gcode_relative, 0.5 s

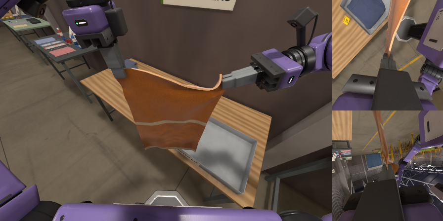R 380 -148 566, 0 93 -37, -100 0 0, 3. L 380 124 590, 0 -9 -100, -100 0 0, 3. Base. Camera 129 2 735, 66 2 -75, 3 -100 0

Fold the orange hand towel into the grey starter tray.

T1 G91 G1 X0.0 Y0.0 Z0.0 A0.0 B0.0 C0.0 S0.0
T2 G91 G1 X0.0 Y0.0 Z0.0 A0.0 B0.0 C0.0 S0.0
M100 (base) 0.0 0.0 -17.4
